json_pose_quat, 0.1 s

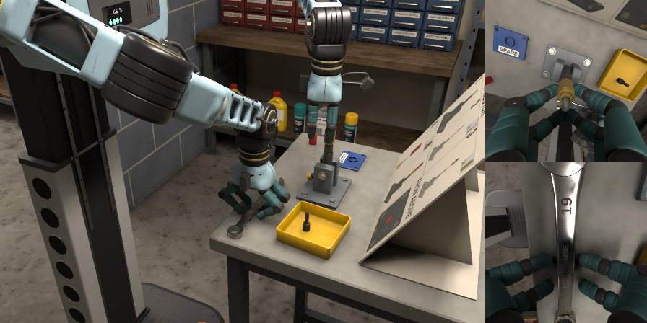R 365 14 -7, 0 0 -100, 100 1 0, 28, tips 19 -23 109, 19 22 108, -19 23 109, -19 -22 109. L 457 144 142, 0 0 -100, 27 -96 0, 13, tips 19 14 130, 19 -15 131, -19 -5 128, -19 6 128. Base. Camera 682 -688 575, -38 77 -51, 90 43 -1
{"right": {"position": [0.365, 0.014, -0.007], "rotation": [0.001, 0.705, 0.709, 0.000], "gripper": 0.028, "thumb": [0.019, -0.023, 0.109], "index": [0.019, 0.022, 0.108], "middle": [-0.019, 0.023, 0.109], "ring": [-0.019, -0.022, 0.109]}, "left": {"position": [0.457, 0.144, 0.142], "rotation": [0.001, -0.991, -0.136, 0.002], "gripper": 0.013, "thumb": [0.019, 0.014, 0.130], "index": [0.019, -0.015, 0.131], "middle": [-0.019, -0.005, 0.128], "ring": [-0.019, 0.006, 0.128]}, "base": [0.000, 0.000, 0.000]}

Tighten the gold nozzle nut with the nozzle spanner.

{"right": {"position": [0.365, 0.014, -0.008], "gripper": 0.029, "index": [0.019, 0.022, 0.109], "middle": [-0.019, 0.024, 0.110]}, "left": {"position": [0.458, 0.145, 0.142], "rotation": [0.000, -0.992, -0.123, 0.002], "gripper": 0.000, "thumb": [0.019, 0.002, 0.125], "index": [0.019, 0.005, 0.122], "middle": [-0.019, 0.007, 0.122], "ring": [-0.019, -0.007, 0.121]}}
